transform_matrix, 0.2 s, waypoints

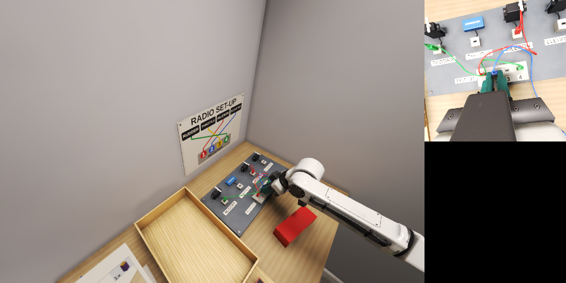R 640 -327 63, 48 1 -87, 3 -100 0, 12. Base. Head -45 38. Camera 504 134 654, 56 -55 -61, -70 -71 0
matrix: 0.874 0.026 0.485 0.640 0.023 -1.000 0.012 -0.327 0.485 0.001 -0.875 0.063; gripper: 0.012
base: 0.000 0.000 0.000
head: -0.778 0.661

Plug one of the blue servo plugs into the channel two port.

matrix: 0.875 0.026 0.484 0.640 0.023 -1.000 0.011 -0.327 0.484 0.002 -0.875 0.057; gripper: 0.000
head: -0.776 0.662
